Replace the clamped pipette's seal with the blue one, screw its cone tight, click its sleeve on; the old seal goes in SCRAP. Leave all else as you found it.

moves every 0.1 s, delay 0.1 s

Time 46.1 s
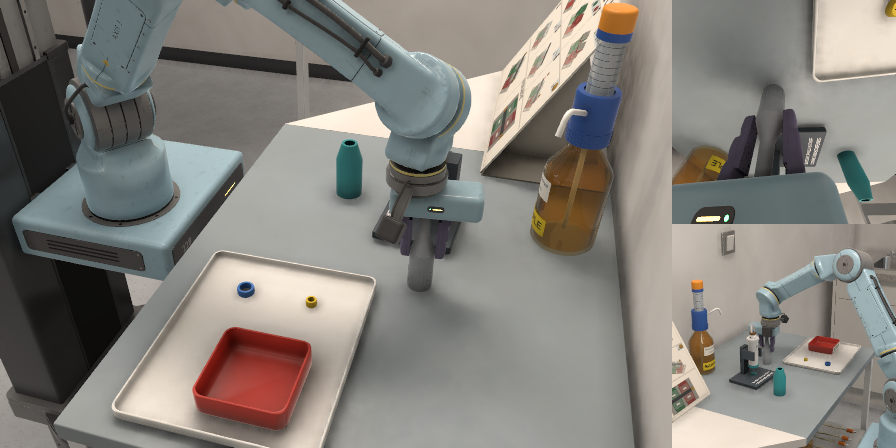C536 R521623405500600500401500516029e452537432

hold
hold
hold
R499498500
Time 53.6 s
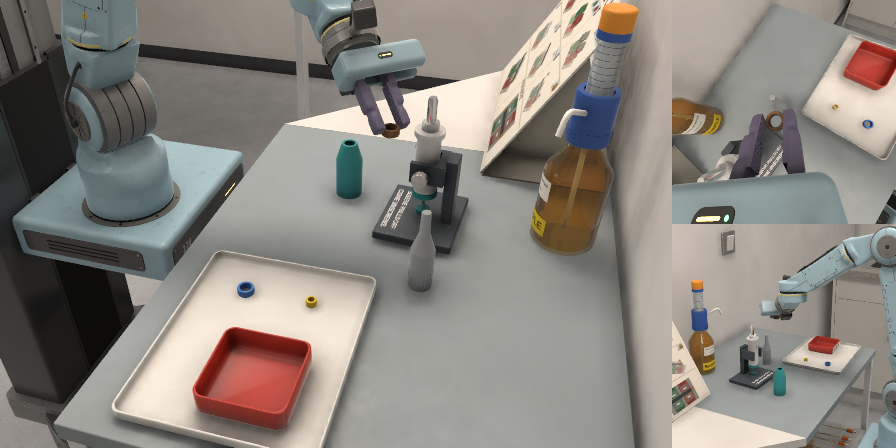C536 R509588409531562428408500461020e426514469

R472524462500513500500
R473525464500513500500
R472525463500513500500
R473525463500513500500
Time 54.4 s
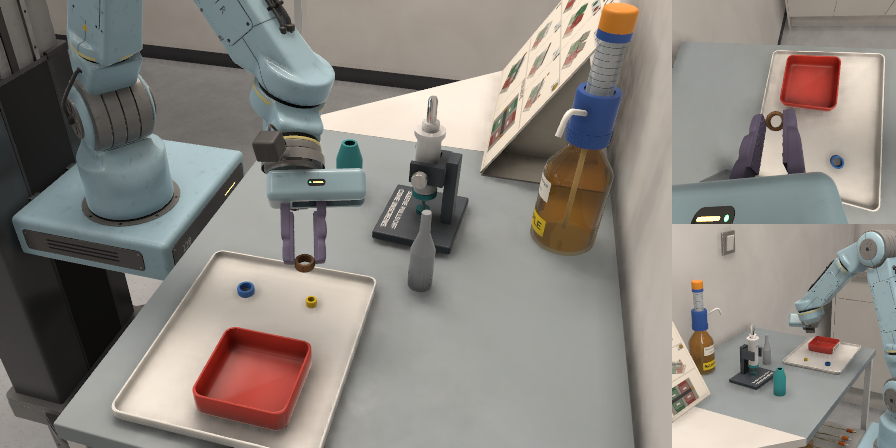C536 R485610376500562422400500500020e435521449

R475524467500511500500
R479520471499510500500e505514474
R483515478499508500500
R489510486500505500500
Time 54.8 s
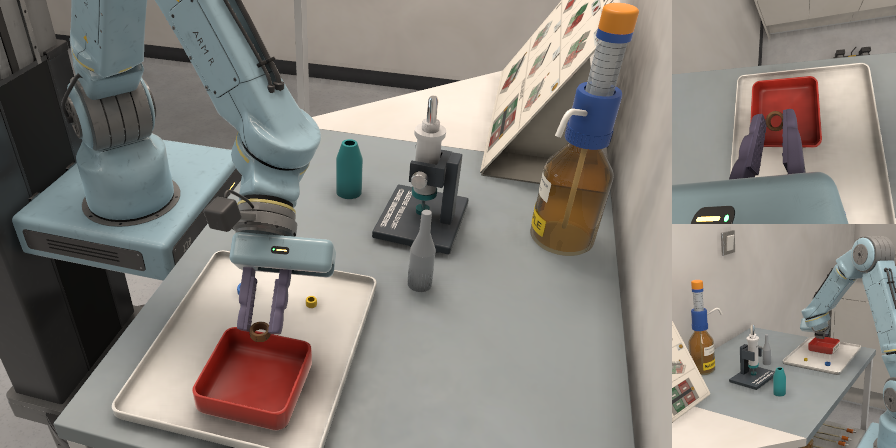C536 R476618364489562422401501515020e438526440

R495504493
hold
hold
R500500501
R500502501
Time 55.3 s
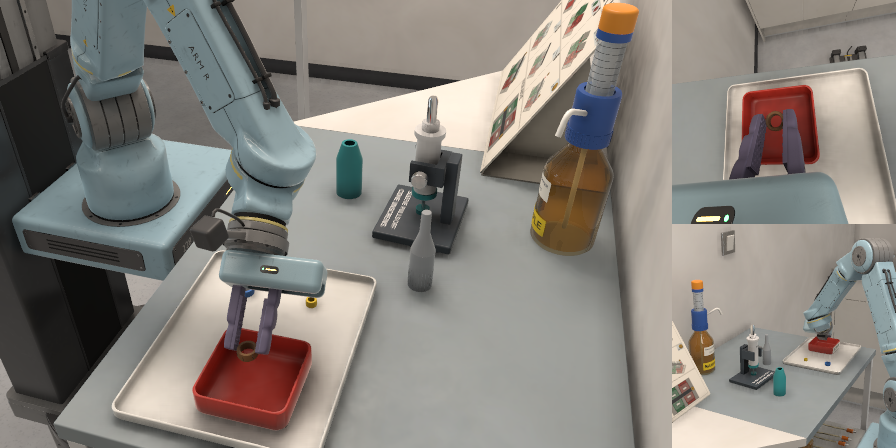C536 R474620361487562423402501518020e439528437

R501508500
R502515499
R503519499
R503519500
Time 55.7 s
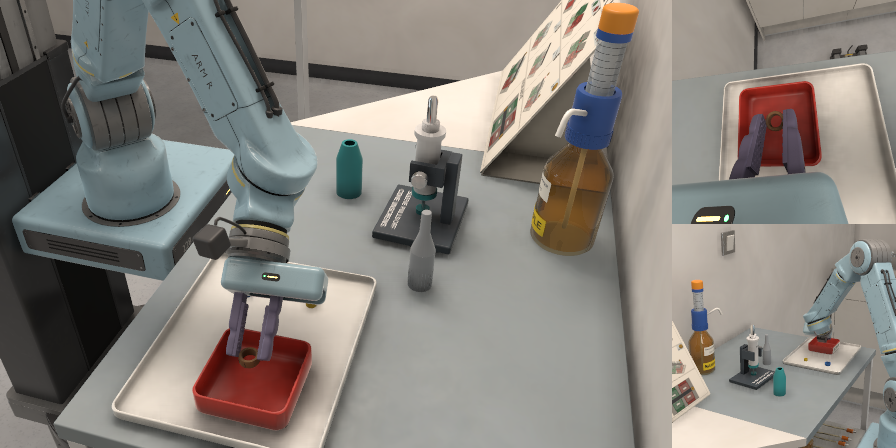C536 R474625361487562423402500517020e441531434

R502516500
R501511500
R500507499
R500506500
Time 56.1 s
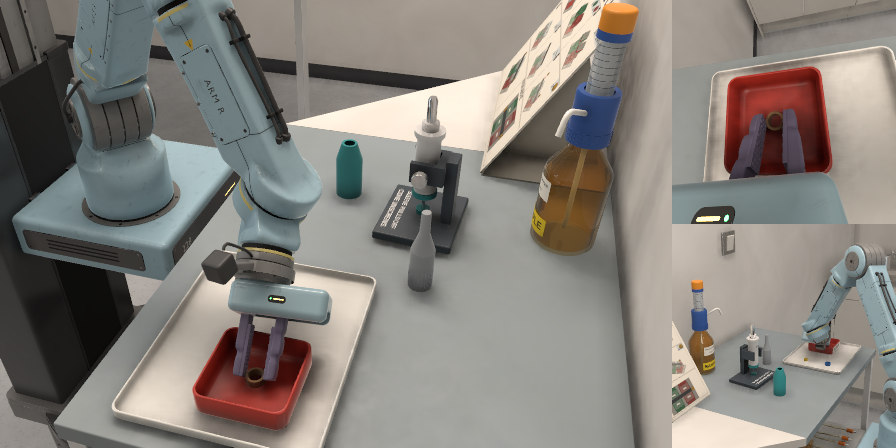C536 R475630361487562422402501517020e444533431

hold
R500503500
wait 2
R500503500501500501514
hold
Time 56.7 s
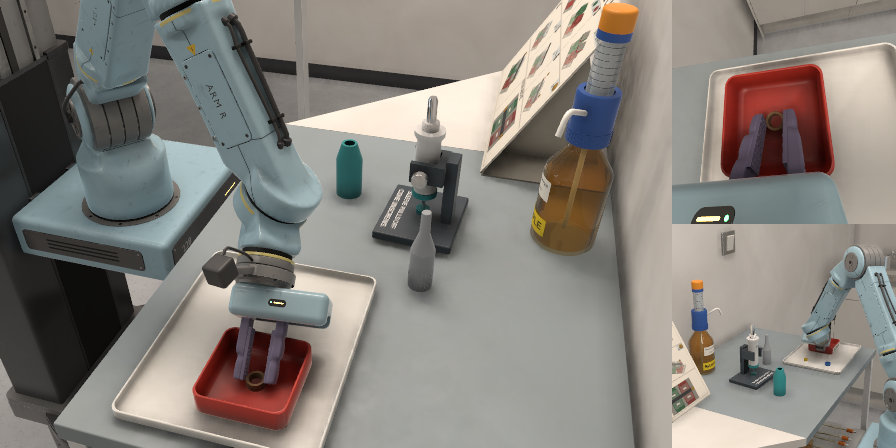C536 R475631361487561422402501518020e444534431

hold
hold
hold
hold
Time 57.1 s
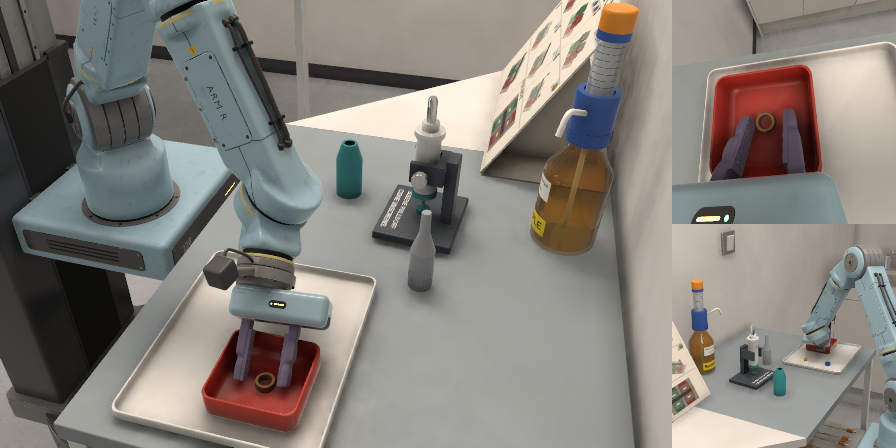C536 R475632361486562422402500518034e444534431

R499497501
R497491503
R496481509
R497471517
R496474529501500499500
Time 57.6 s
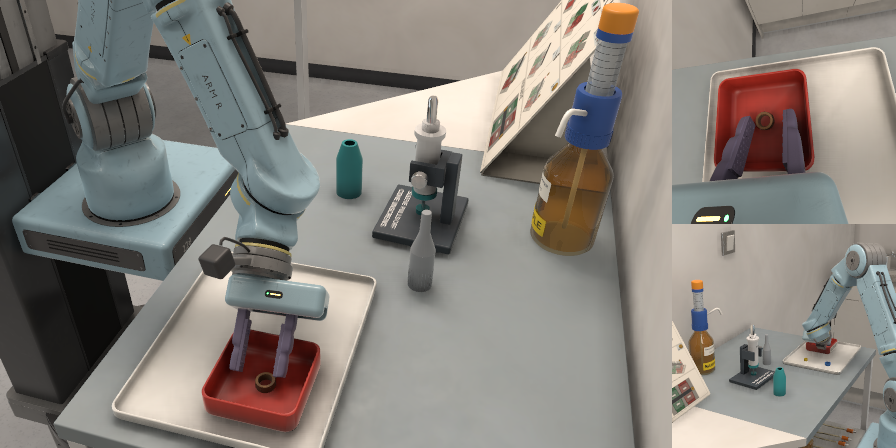C536 R474626364486562423402500518034e441529437

R493488542502499499500
R491499550502499500500
R490502552502499500500
R490502551502499500500
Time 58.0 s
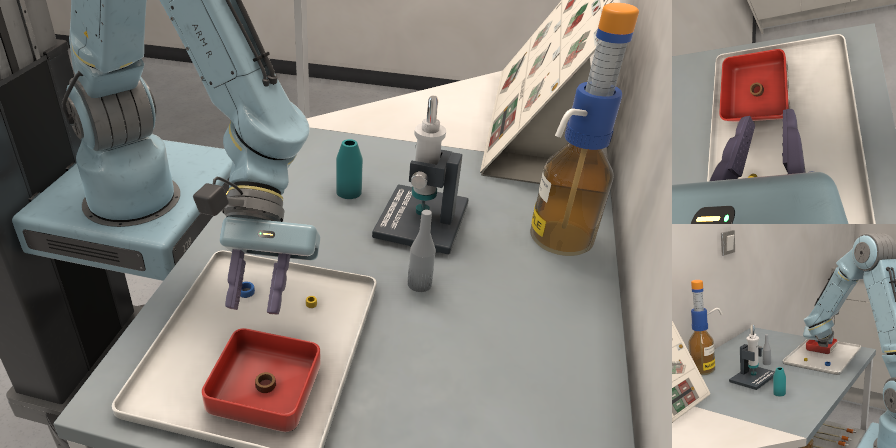C536 R471621383488564424401500516034e436521450

R491502546502500500500e491491519
R493502539502500500500
R495502528
R497502516501500500500
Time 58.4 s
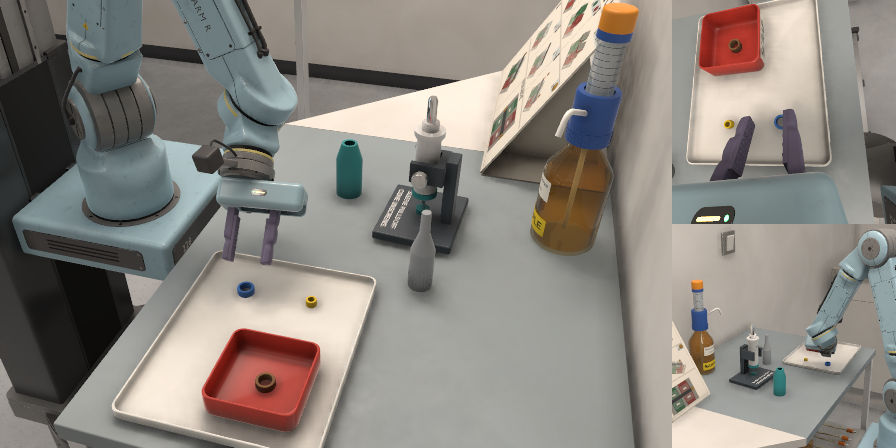C536 R467621401489566425401500515034e433518457

hold
hold
hold
hold
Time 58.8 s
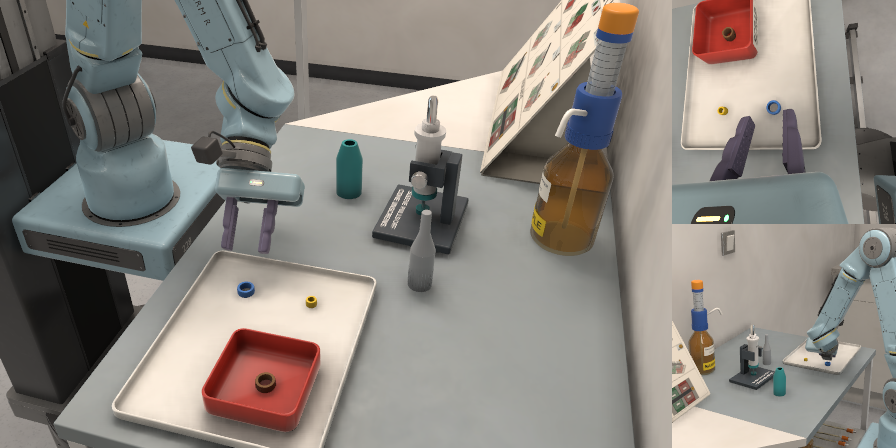C536 R466622404489566426401500515034e433518458

hold
R502509497
R503518493
R502521488
R500519486
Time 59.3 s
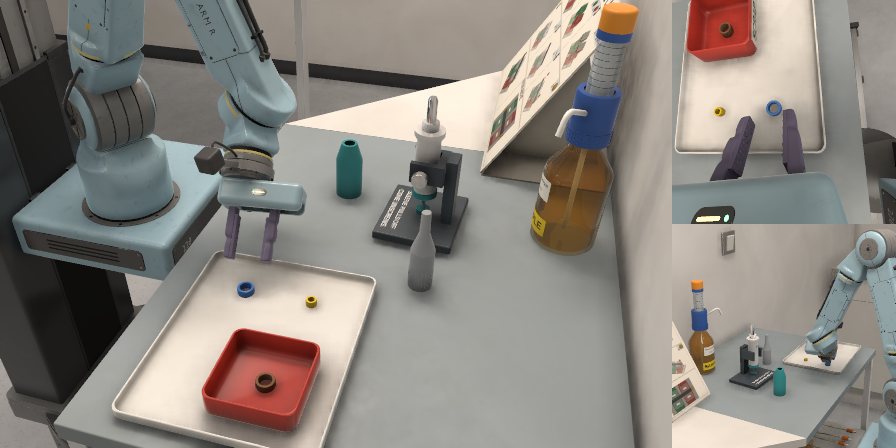C536 R467626402489566426401500515034e436520454

R501514488
R502508493
R501503497
hold
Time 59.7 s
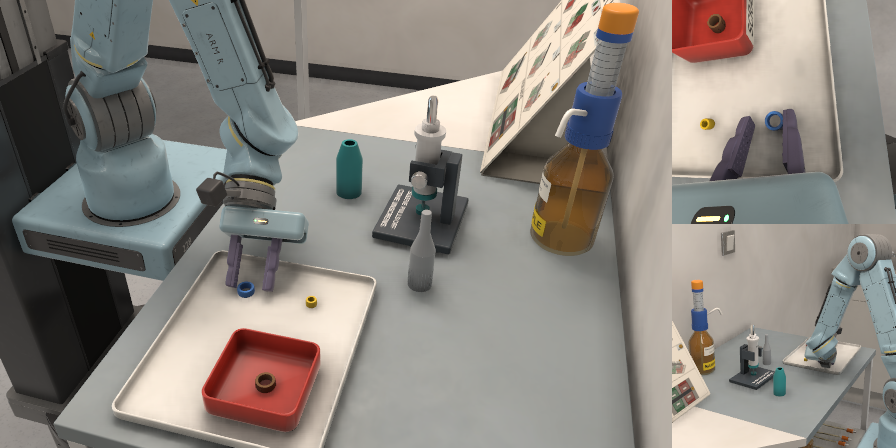C536 R468632397489566426401500515034e441524447

hold
R500500500500500500465
hold
hold
hold
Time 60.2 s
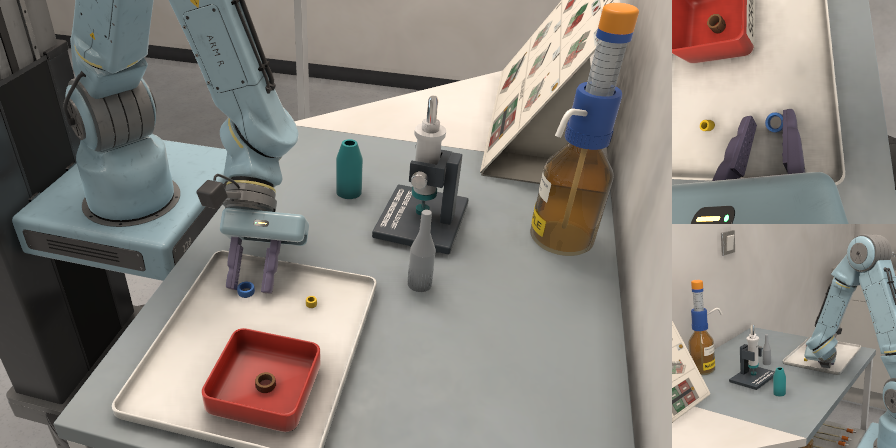C536 R468632397489566426401500515028e441524447

hold
hold
R500499500
R500497500
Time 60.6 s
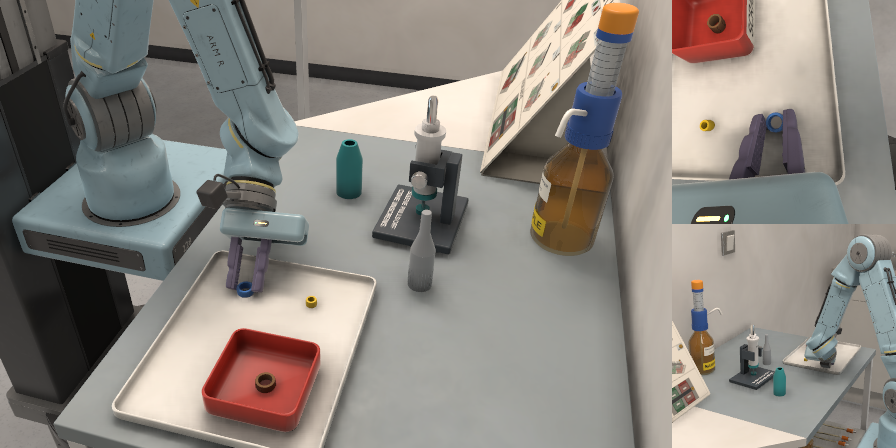C536 R468632397489566426401500515020e441524447

R501494500
R501490500
R501486500
R500486500
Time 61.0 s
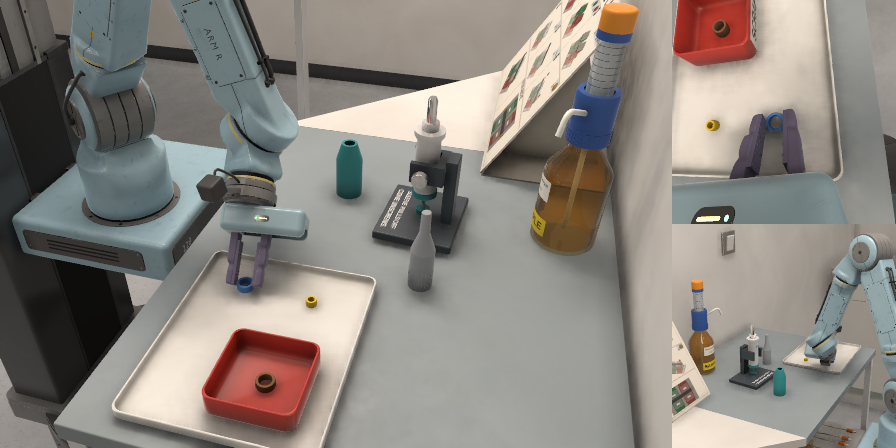C536 R468630397489566426401500515020e439523449

R500488500
R500494500
R500498500
hold
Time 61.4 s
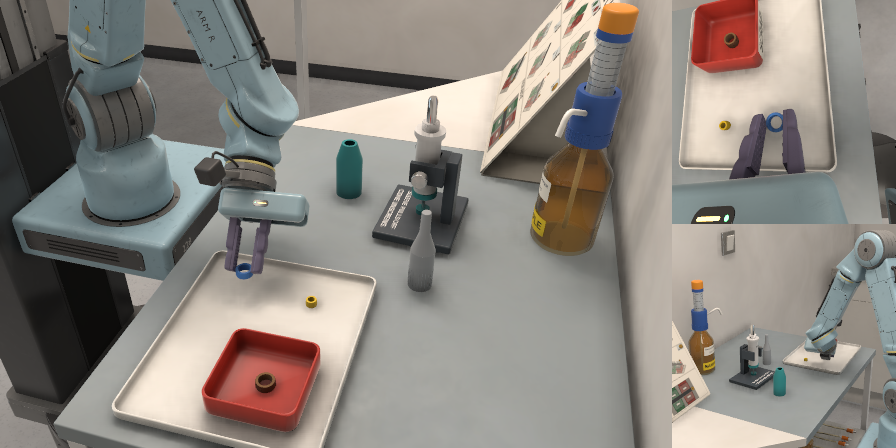C536 R468625397489566426401500515020e436520453

hold
R505491503500497500500
R512480507500493500500
R519470511500490500500
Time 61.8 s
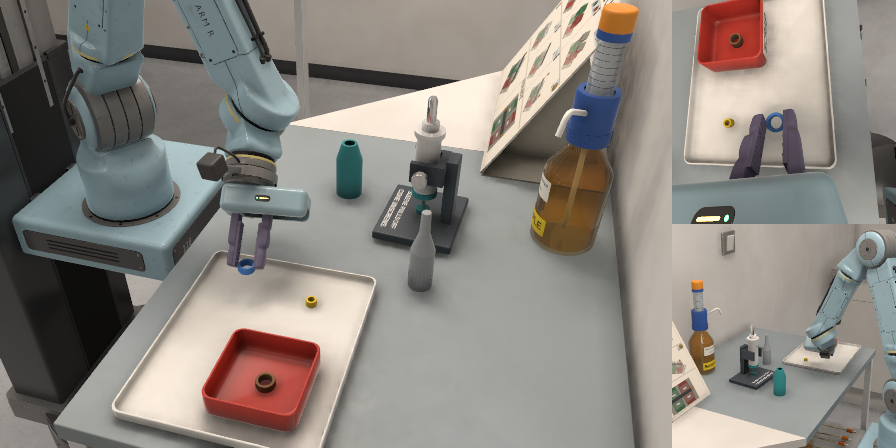C536 R470620399493566425400500510020e433518456

R525465514500487500500
R529464517500486500500
R533466520500486500500
R536469521500486500500
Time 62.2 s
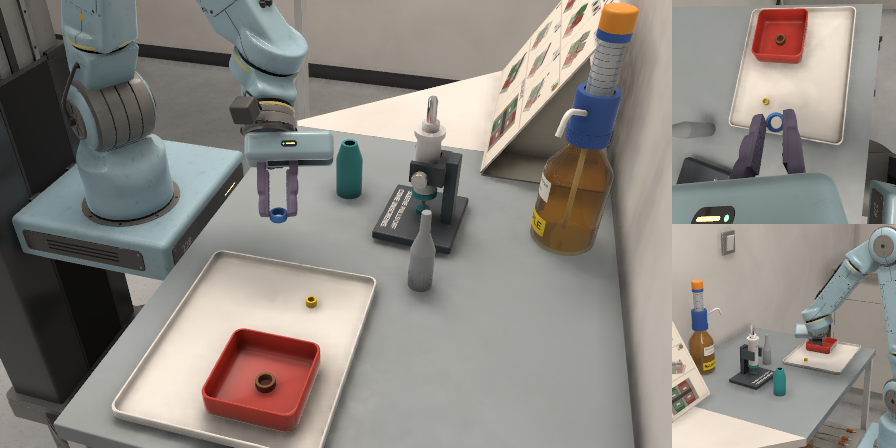C536 R481607405506566425400500492020e427515466

R535471521500486500500
R537472522500485499500
R538473522500486499500
R538473523500486500500
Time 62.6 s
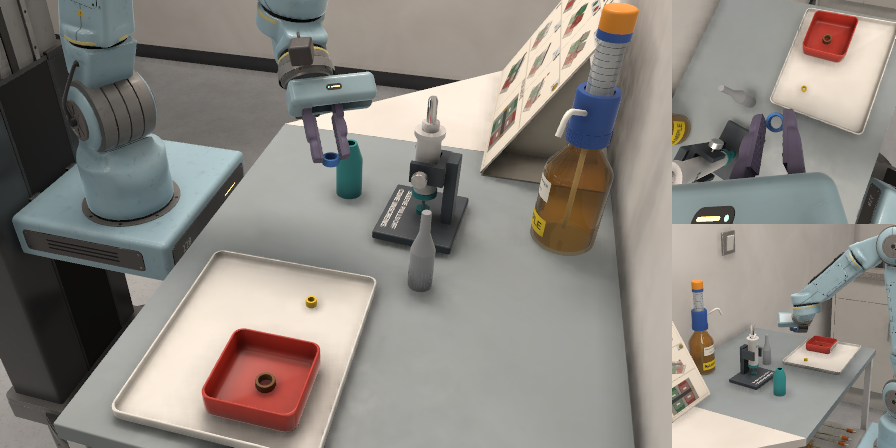C536 R497594415522566428404500471020e422513473

R538474524500486500500
R539476524500486500500
R539480524500486500500
R538486524500486500500
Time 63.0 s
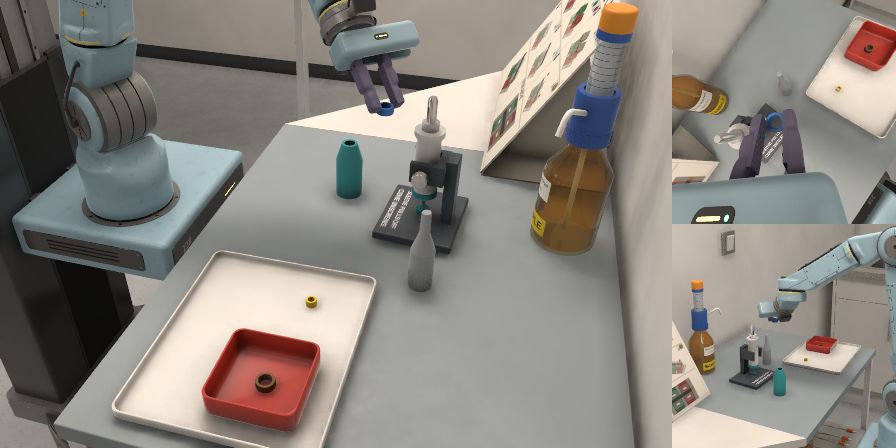C536 R516582427538566436414500449020e424513475

R533494521500488500500
R525501515500491499500
R516504510500494499500
R508503505
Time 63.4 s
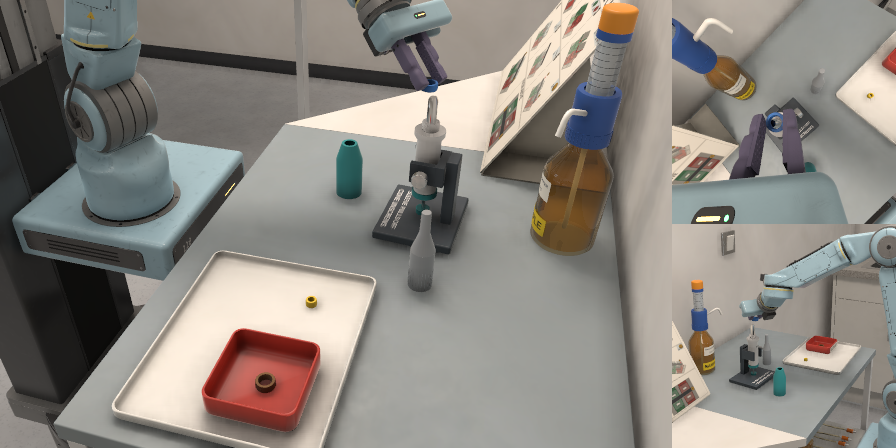C536 R527581435547566442422500437020e428514472

hold
hold
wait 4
R500504500
R500508500
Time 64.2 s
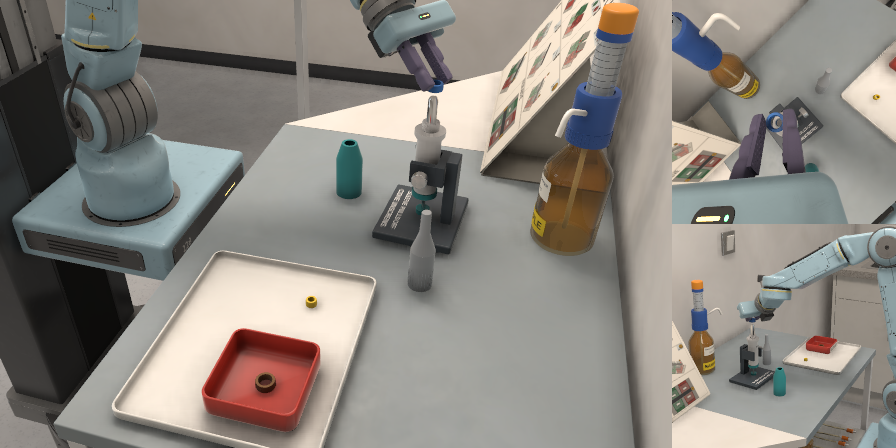C536 R528582435548566442423500437020e429514472

R500511500
R500512500
R500513500
R500514500e506502493
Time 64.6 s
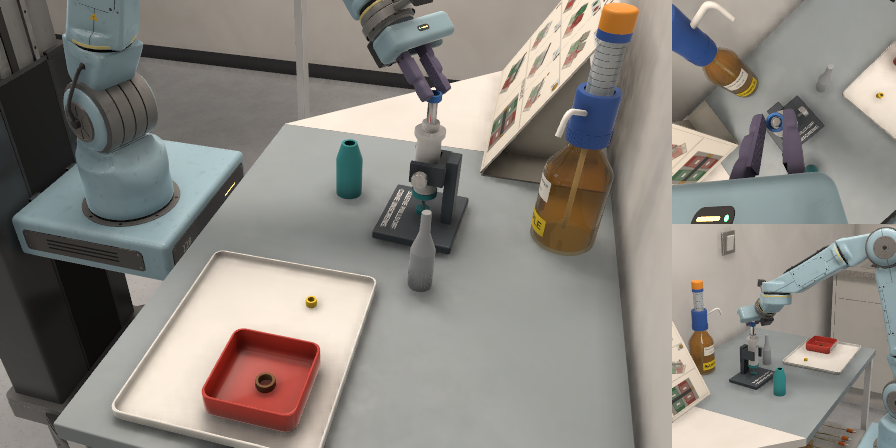C536 R528587435548566442423500437020e431515471

R500513500
R500511500
R500508501
R500506500
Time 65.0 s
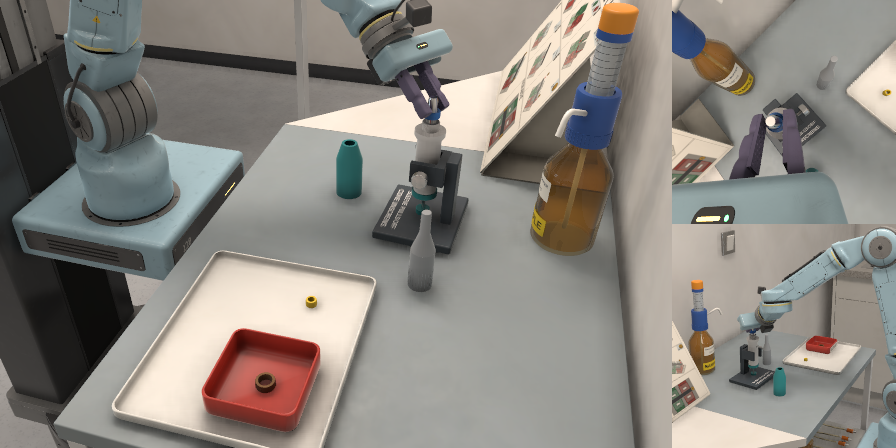C536 R528592435548566442423500437020e433516469

hold
hold
R500501500500499501524
hold
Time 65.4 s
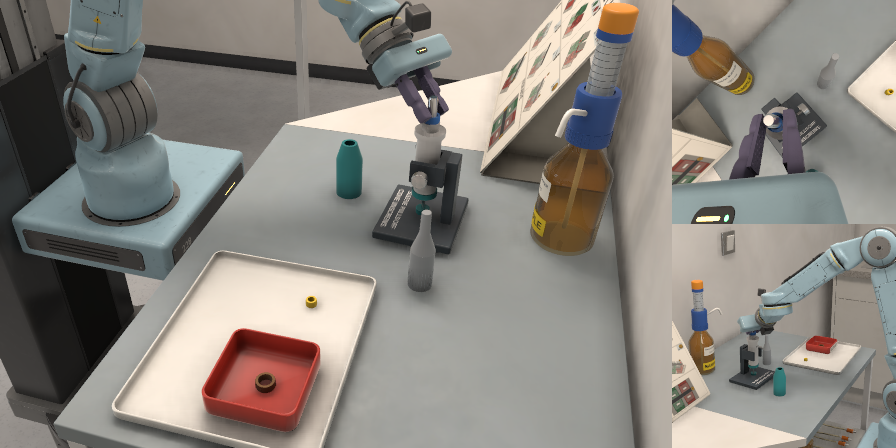C536 R528593435548566442423500437020e434516469

hold
hold
hold
hold
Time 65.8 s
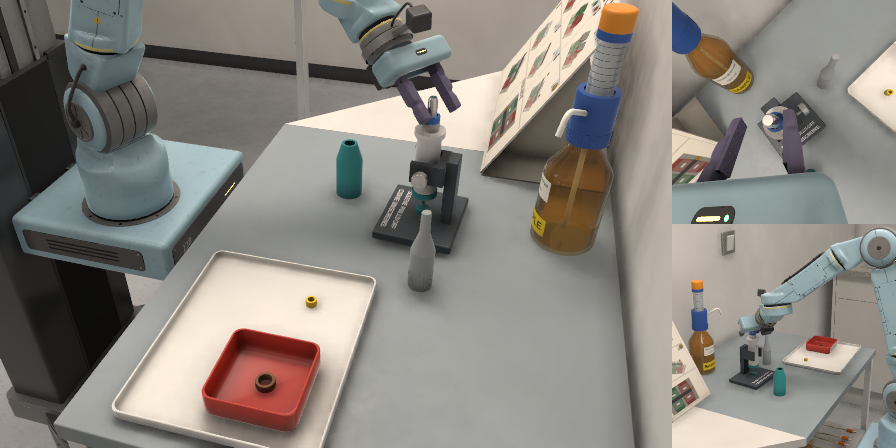C536 R528593435548566442423500436044e434516469

R500499500
R496495502
R492488502500501500500
R489482500503504501500
R489479496507507502500
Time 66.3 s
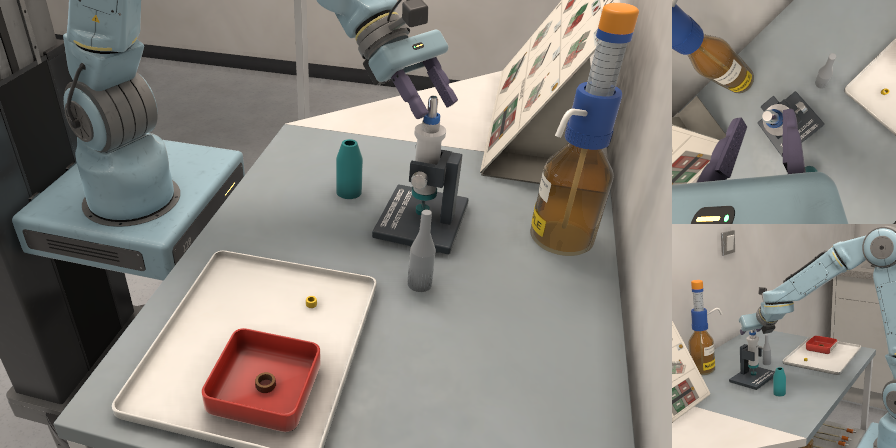C536 R526590436548566442423500436044e431515470

R492484489510509502500
R496491481512511503500
R498497477512512503500
R498499478512512503500
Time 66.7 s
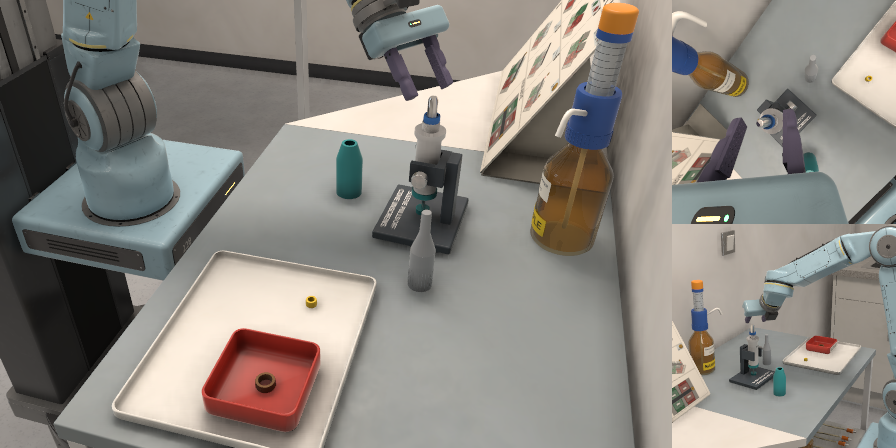C536 R522583429536577447414506450044e429515469

R497502480513512504500
R498506481513512504500
R498509482512512503500
R498512483512512503500
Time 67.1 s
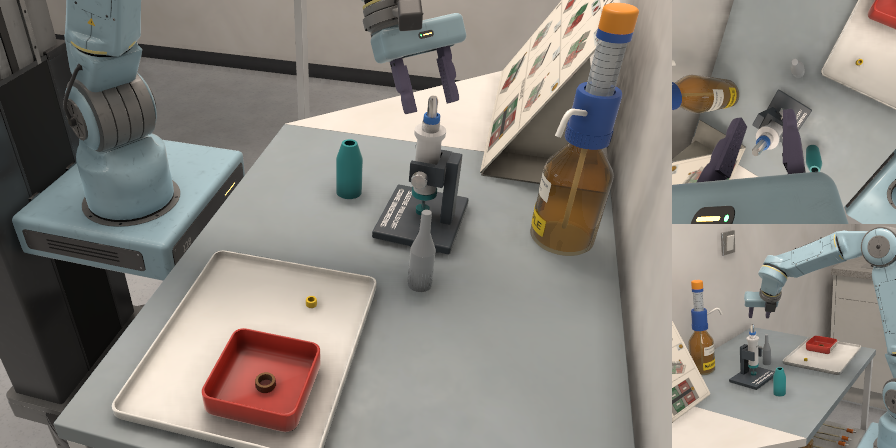C536 R521585421523588458406509468044e434517461

R498515483512512503500
R498516484512512503500
R498517486512511503500
R498519486513512504500
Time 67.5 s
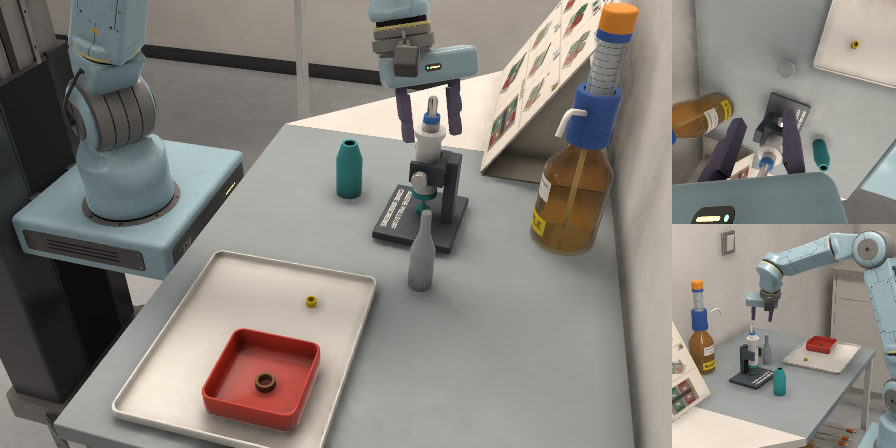C536 R520591414512595472401508487044e440522452

R499521486513512504500
R499520487512511503500
R498518488511511503500
R498516489510510503500
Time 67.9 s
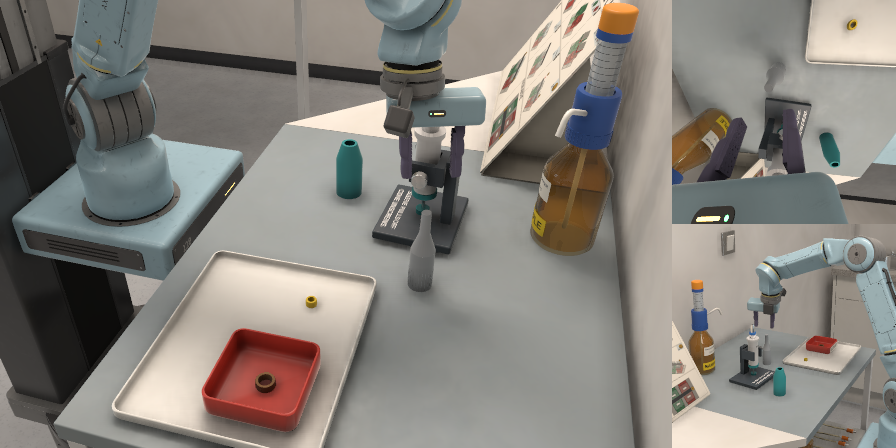C536 R520600408503599490400504505044e445528442

R500512492507507502500
R500507495505504501500
R500503498
R500501499
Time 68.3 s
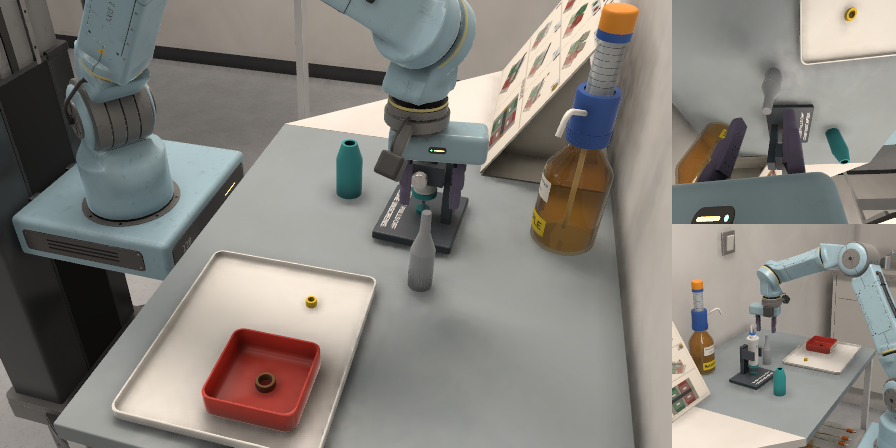C536 R520605405500600500401500515044e448532437

hold
hold
R500500500500501500500
hold
